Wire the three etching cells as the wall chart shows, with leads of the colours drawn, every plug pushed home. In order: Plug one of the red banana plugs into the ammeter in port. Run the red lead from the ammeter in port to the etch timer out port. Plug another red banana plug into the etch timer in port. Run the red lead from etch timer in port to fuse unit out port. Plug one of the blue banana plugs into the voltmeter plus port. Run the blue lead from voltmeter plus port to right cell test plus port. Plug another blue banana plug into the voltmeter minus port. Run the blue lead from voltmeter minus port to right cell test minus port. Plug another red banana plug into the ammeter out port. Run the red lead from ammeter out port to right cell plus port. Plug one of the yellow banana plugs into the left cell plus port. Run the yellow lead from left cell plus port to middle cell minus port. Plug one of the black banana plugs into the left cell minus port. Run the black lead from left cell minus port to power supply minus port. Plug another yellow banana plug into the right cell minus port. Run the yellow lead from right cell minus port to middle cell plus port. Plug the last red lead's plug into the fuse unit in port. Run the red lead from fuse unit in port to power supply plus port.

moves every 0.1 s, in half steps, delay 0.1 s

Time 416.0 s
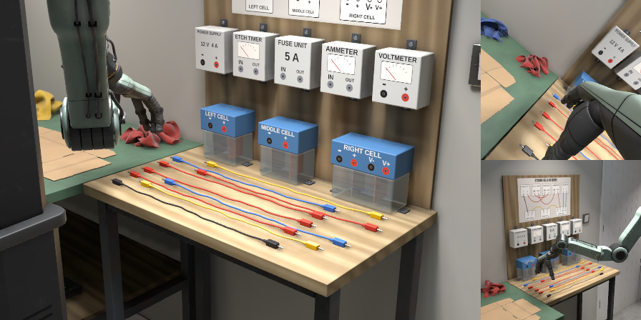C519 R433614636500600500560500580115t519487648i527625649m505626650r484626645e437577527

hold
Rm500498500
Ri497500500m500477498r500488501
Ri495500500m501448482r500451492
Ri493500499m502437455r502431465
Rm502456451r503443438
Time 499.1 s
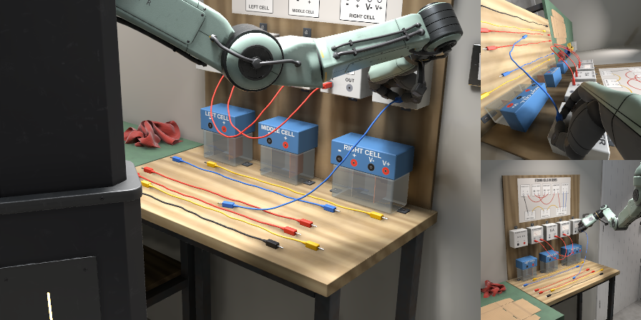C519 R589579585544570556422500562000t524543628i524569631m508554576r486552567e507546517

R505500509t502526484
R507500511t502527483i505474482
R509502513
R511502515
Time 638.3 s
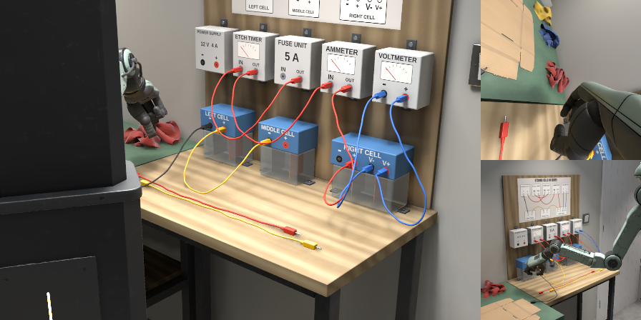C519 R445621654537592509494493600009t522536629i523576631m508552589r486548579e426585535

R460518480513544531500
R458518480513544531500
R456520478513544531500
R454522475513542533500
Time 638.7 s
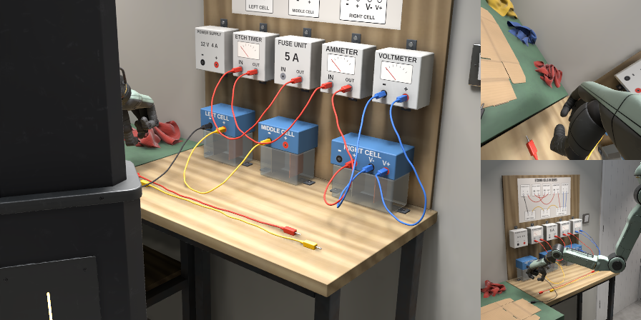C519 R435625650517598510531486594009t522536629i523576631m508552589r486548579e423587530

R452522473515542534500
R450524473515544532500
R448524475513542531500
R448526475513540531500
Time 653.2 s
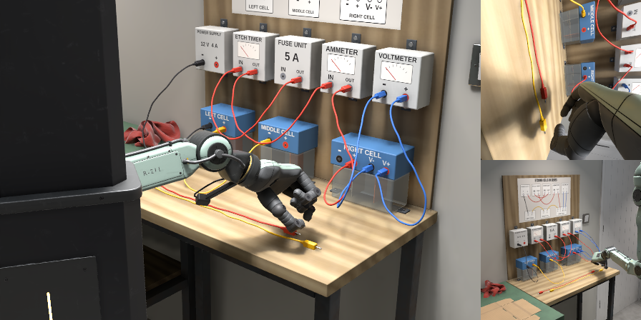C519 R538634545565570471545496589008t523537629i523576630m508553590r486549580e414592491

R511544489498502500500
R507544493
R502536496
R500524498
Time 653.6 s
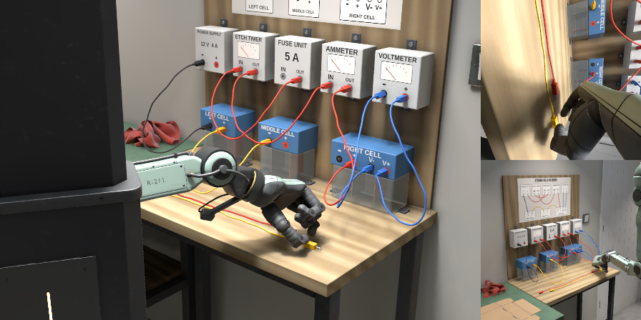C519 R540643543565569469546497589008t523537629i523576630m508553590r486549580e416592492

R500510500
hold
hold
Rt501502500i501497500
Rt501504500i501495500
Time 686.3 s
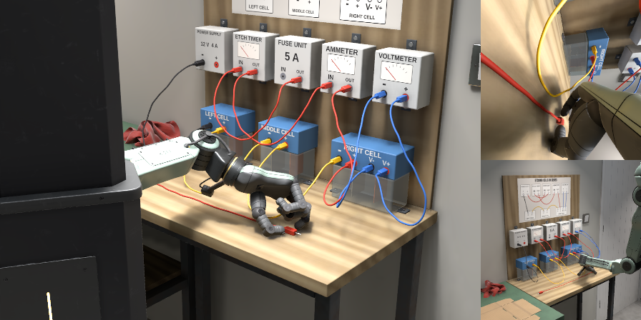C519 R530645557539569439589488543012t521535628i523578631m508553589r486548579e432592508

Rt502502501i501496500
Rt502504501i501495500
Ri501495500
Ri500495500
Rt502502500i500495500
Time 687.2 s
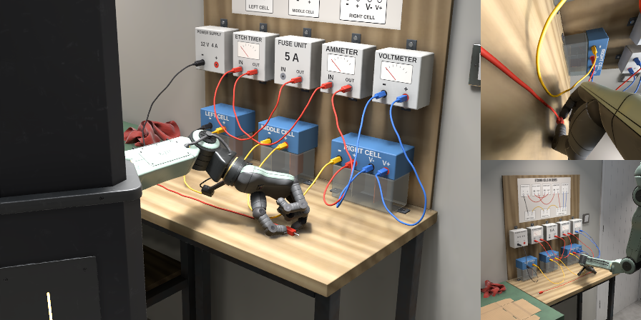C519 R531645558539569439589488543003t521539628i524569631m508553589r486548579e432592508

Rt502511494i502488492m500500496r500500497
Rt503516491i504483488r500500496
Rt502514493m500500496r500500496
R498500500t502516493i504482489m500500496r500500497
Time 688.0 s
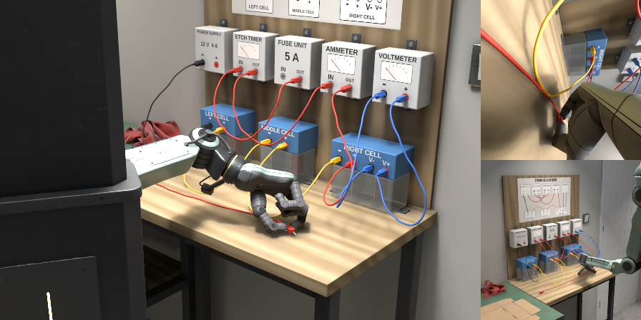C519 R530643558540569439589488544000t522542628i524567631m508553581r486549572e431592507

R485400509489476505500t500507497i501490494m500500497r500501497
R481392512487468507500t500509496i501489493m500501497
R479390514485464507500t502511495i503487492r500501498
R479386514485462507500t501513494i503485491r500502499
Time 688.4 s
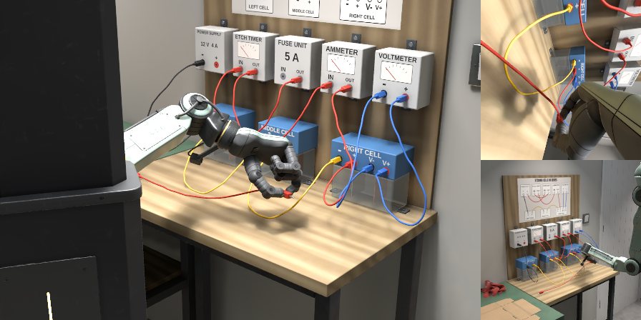C519 R528622560548567443580495560000t522541628i524567631m508553577r486550569e428593503

R477388514485462507500t502515493i503484489
R476388516485460507500t501517492i501483488
R478388518483458506500i502483488
R478390520483456504500
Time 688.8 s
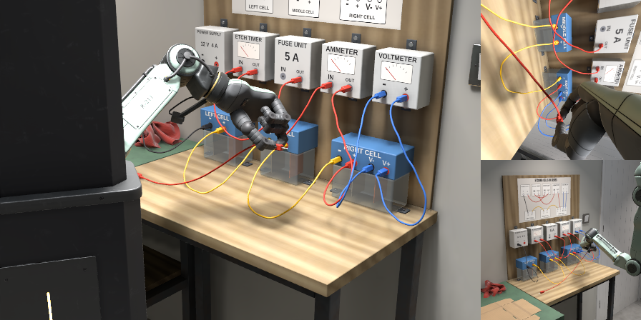C519 R523600563559564451561504579000t522541628i525567631m508554576r486552568e428593502

R477392526485454505500
R476398538486452503500
R477410552486450501500
R477430568488448501500
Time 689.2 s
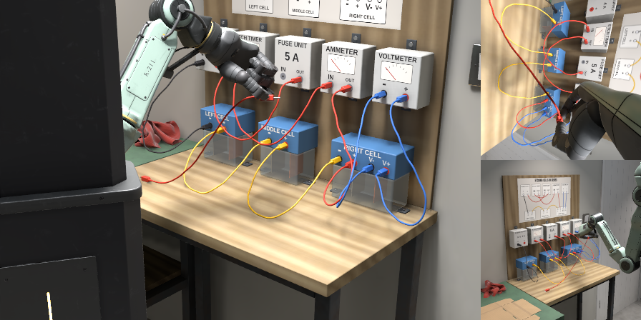C519 R518573570574560470526517595000t522541628i525567631m508554576r486552568e435591511

R478450580490448501500
R479474588490448499500
R481498593492448499500
R487520595490448501500
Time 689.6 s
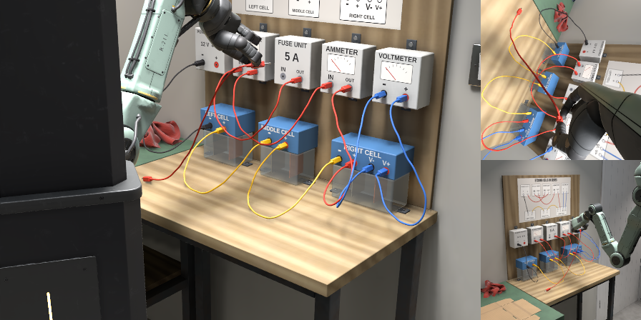C519 R513561588582557496487525596000t522541628i525567631m508554576r486552568e444587523

R498536598490448503500
R510548599490450503500
R521554597490454503500
R527554589489460505500
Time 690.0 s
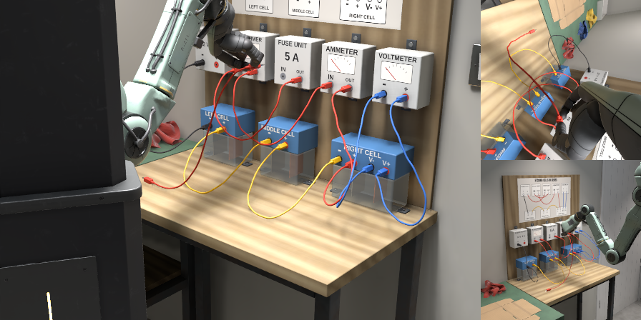C519 R512568610578558522453533582000t522541628i525567631m508554576r486552568e449584530

R532546582491466505500
R533534568494474503500
R529522551496484502500
R525514537498492502500
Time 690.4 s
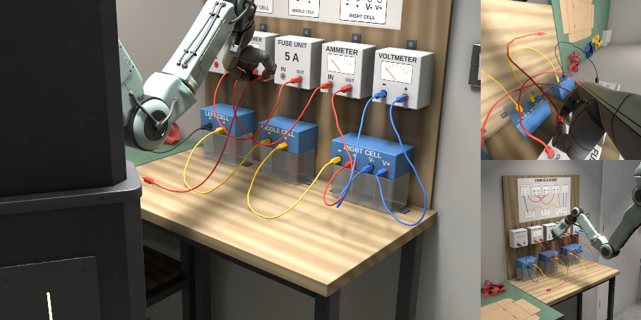C519 R518578629569562536433537564000t522541628i525567631m508554576r486552568e457578538

R518508524
R511502515
Rt502515493i503484489
Rt502510496i502488492m500500499r500500499
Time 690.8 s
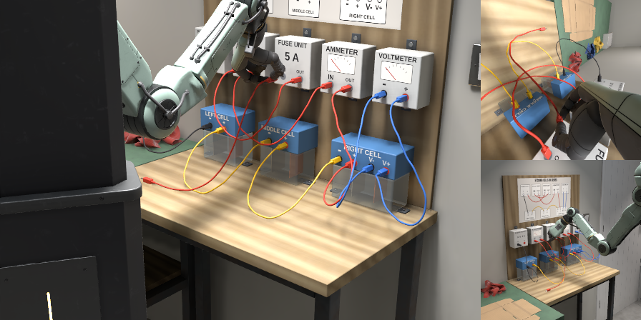C519 R522580635568563538431538561000t522541628i525567631m508554576r486552568e460575542

Rt502506498i502491494
Rt501506498
R502500500
Rm500500501
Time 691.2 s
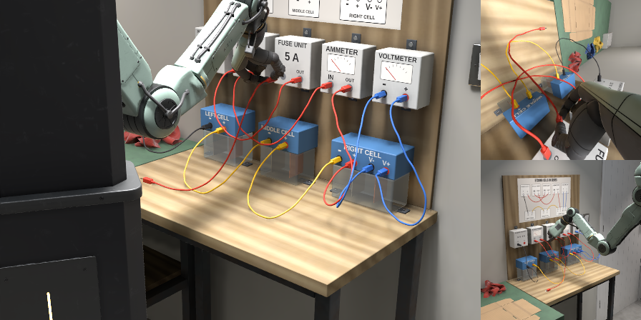C519 R522580635568563538431538561000t522541628i526567631m508554575r486552567e460575542

hold
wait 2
R500498502
R501498506
R503498508500498502500
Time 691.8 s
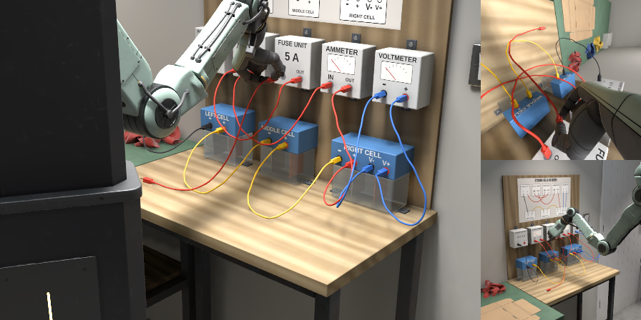C519 R523580635568563538431537561000t522541628i526567631m508554576r486552567e461574542

R503498506
R503500506
R503500506
R505500507
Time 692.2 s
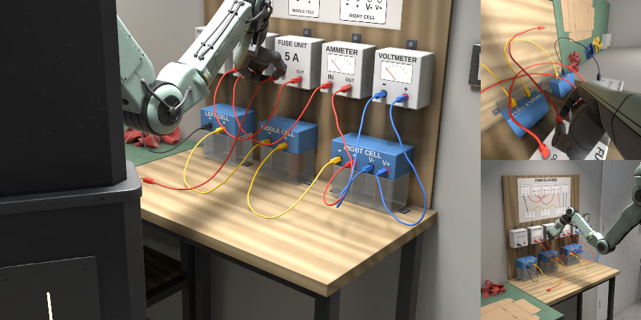C519 R523580637567564538430537561000t522541628i526567631m508554576r486552567e462573543

R506500505
R506500505
R504498504
R503498506
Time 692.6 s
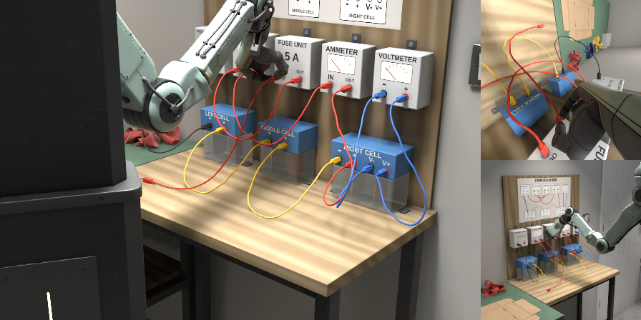C519 R525580638567564538430537561000t522541628i526567631m508554576r486552567e462572544

R505498507
R505500507
R505500507t500507497i501490494r500500501
Rt501509496i502489493
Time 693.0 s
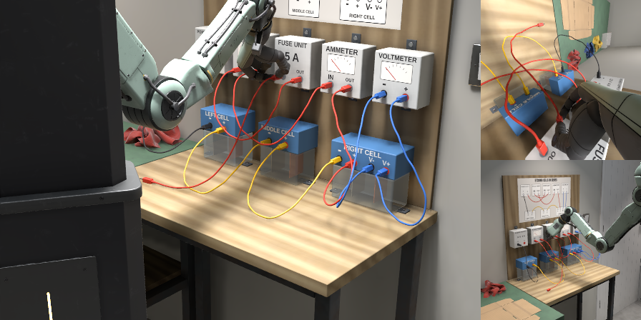C519 R525579639567564538430537561000t522541628i526567631m508554576r486552567e463571545

Rt501512495i502487492
Rt502514494i502486491
Rt501515493i500485490
Rt503522488i503478485
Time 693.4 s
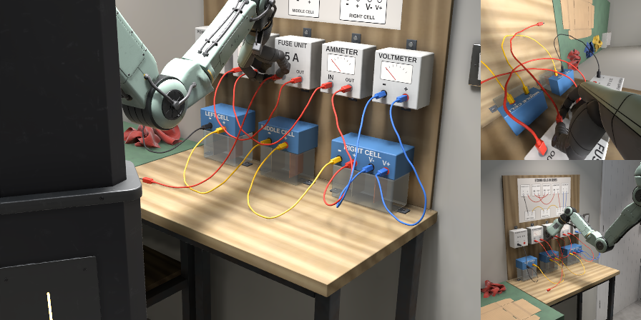C519 R526579640567564539430537561000t522541628i527566630m508554576r486552568e463571545

R506500503t504526485i505475481
R506502505t504527484i504474480
R507500507500498498500
R509500509500496498500
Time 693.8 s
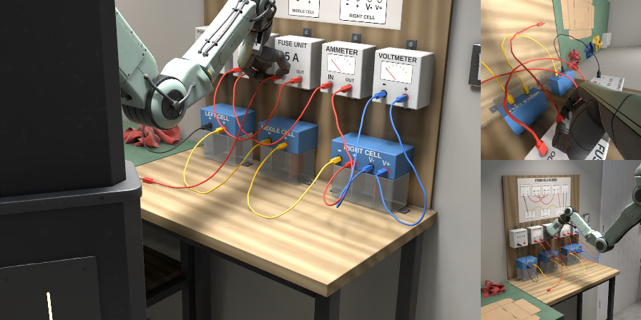C519 R525580640567564538430537561000t522541628i525567631m508554576r486552568e463571545

R511500509
R511500511502496498500
R515500514502496498500
R517500516502496500500
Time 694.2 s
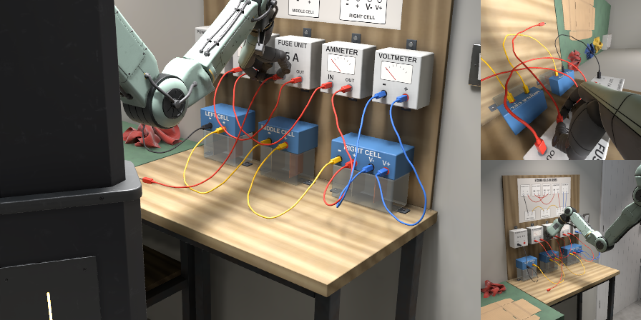C519 R526579640566563541428537559000t522541628i525567631m508554576r486552568e464571545

R518502518502496498500
R517502516
R513502511500498500500
hold
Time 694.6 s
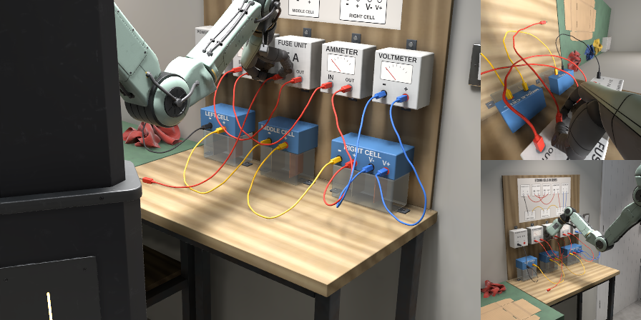C519 R527579642566562543427537558000t523541628i525567631m508554576r486552568e465570546

hold
hold
hold
hold
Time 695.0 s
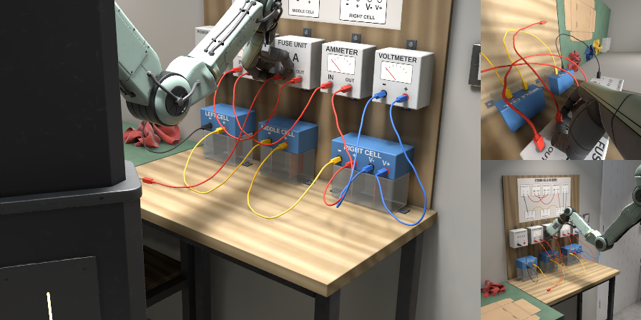C519 R528579642565562544427537557000t523541628i525567631m508554576r486552568e465570546

hold
hold
hold
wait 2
R504500502t501522488i504478485
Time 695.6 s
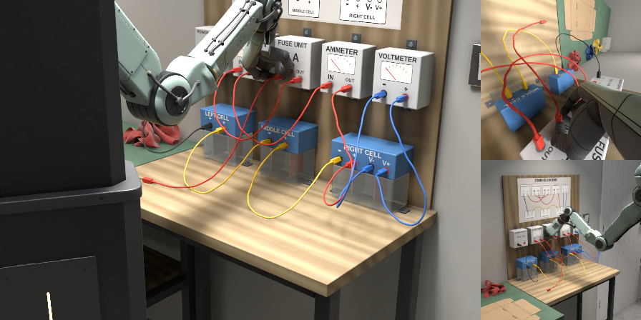C519 R528579643566562543427537557000t524541628i525567631m508554576r486552568e465570546

R500500500t500509496i501491495
R496500496498502504500t500499500i500499500
R493500491493504507500i500501500
R489502485485510511500t501499500
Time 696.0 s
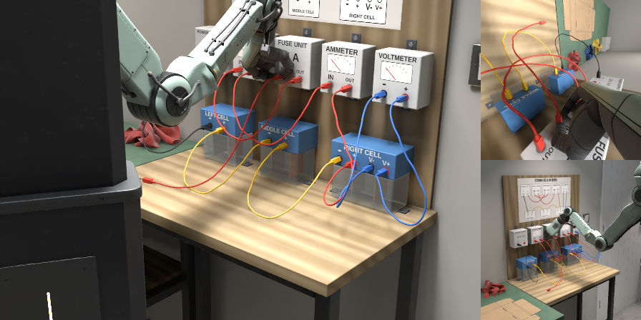C519 R527579642565563542427537558002t523540629i525567632m508554576r486552568e465570546

R484504478481514514500t501499499i501501499
R484504478480514516500t500497499i500502499
R486504483483514514500t500494500i499507499m500499503r500499503
R489504487485512511500t499496501m500498508r500497507
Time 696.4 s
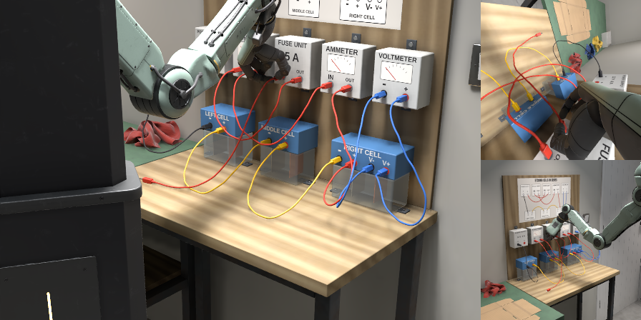C519 R524581637561575526429537560005t523537628i525570631m508554576r486552568e466567549

R493504489489508509500t499500501m500498509r500497508
R497500494t499503500m500500507r500498507
R498500498498502502500m499501506r500500505
Rr500500503
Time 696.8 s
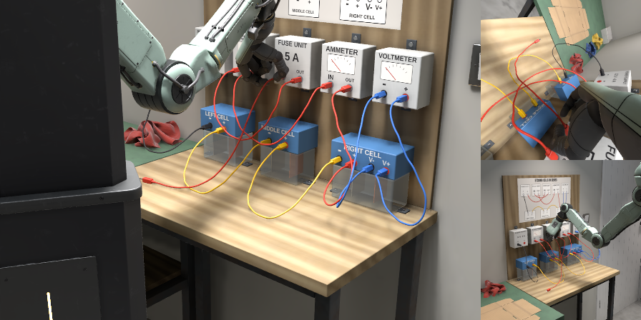C519 R523582635558579518430537561008t522537629i524575630m508552586r486548577e467565551

hold
Ri500498500m500500501r500500501
Rt500504500i500495500
hold
Ri500495500
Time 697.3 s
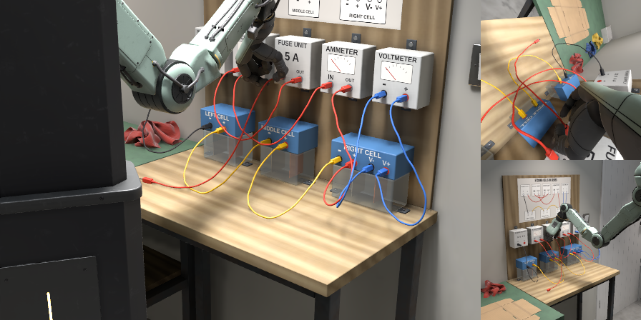C519 R523582635558579518430537561006t522538629i524574631m508553589r486549580e467565551

Rt500502500i501495500
Rt500502500i501495500
Rt500503500i501495500
Rt500504500i500495500
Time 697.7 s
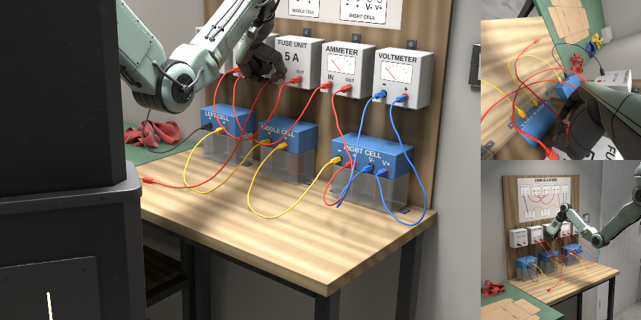C519 R523582635558579518430537561000t522542629i525567631m508553589r486549580e467565551

Rt500504500i500495500
Rt500505500i501495499
Rt500505499i501495498
Rt500505497i501495497
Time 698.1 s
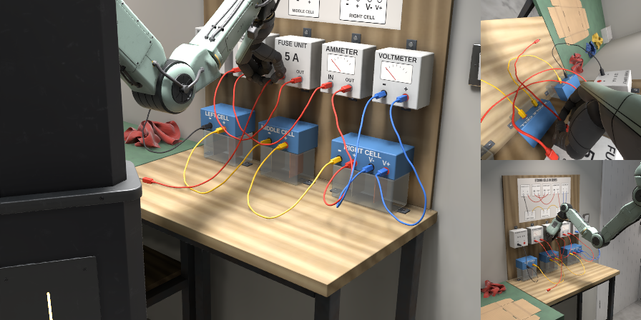C519 R523582635558579518430537561000t522544629i525563631m508552589r486549580e467565551

Rt501512493i502489493m500500497r500500497
Rt502514492i503486491m500500496r500500496
Rm500500496
R502498502t501513493m500500496r500500497
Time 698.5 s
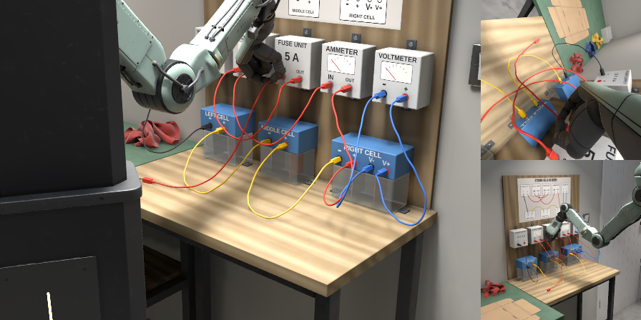C519 R523582635558579518430537561000t523546629i525562630m508553587r486549577e467565551

R505498507m500500496r500500497
R507498509t501515492i503487491m500500496r500500497
R511500513t502517490i504484489m500500496r500501497
R515500516t502520489i504482488m500500496r500501497
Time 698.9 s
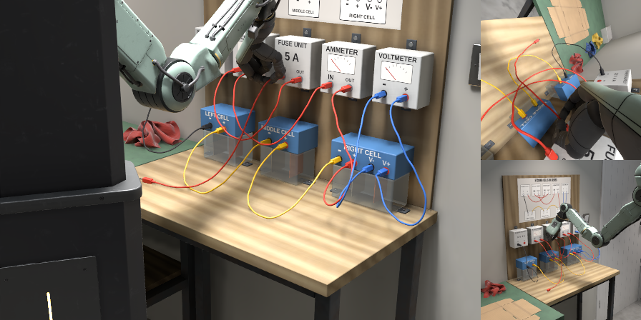C519 R523582635558579518430537561000t523546628i525561630m508553581r486549573e467564552

R516498518t502522487i504480486m500500497r500501497
R518498520t503524486i505478485m500501497r500501497
R520498524t503526484i505478484
R522498524r500501498
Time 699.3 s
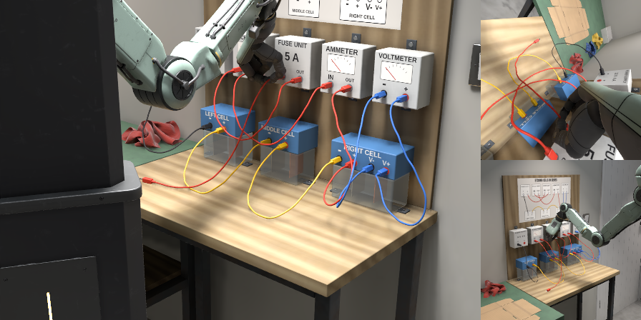C519 R523582636558580518430537561000t524547627i526560628m508553577r486550569e468564552

Rt502523486i504480486r500501499
Rt502521488i504482488r500501500
Rt501520489i503483489m500500501r500500501
R507508509500500500500
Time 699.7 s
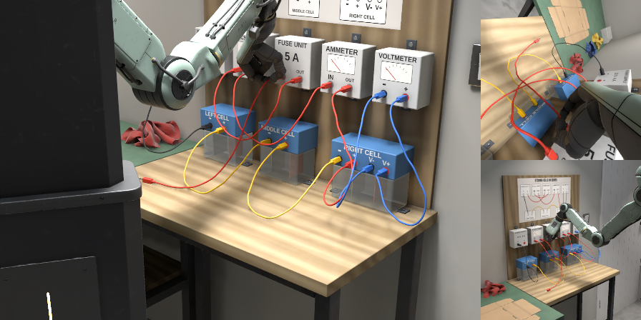C519 R523582636558579518430537561000t524547627i526560628m508554576r486551568e468564552

hold
R507506509t502521488m500500501
R507502509i504482488
Rt502522488
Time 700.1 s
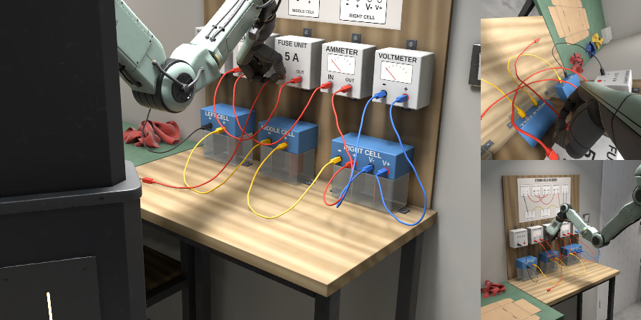C519 R523582635558579519430537561000t524547627i526560628m508554577r486551568e467565552

R502504504t502522487i504481487
Rt502523487
Rt503523486i505480486
Rm500500499
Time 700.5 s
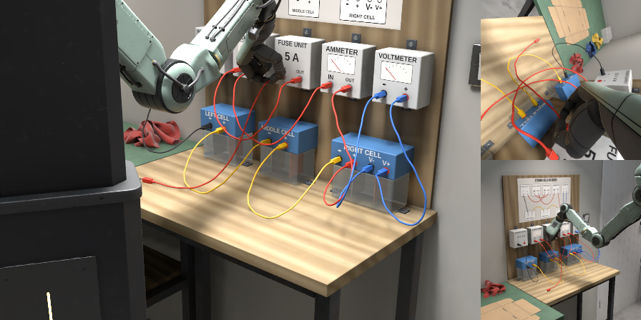C519 R523582635558579518430537561000t524547627i526560628m508554577r486551568e467565552

Rt503524485i505479485
R500502502t503525485
Rt503525484i505479484r500500499
Rt503526483i505478483
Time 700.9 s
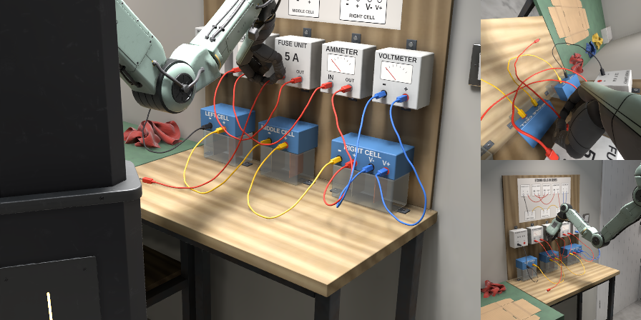C519 R523582635558579518430537561000t524547628i526560629m508554577r486551568e467565552

hold
R503500506t503525484i505479484
R513498515t502516490i503489491m500500502r500499503
R520496522t499500498i499505499m500499509r500497508
R520494522t499491501i498515502m500499511r500497509
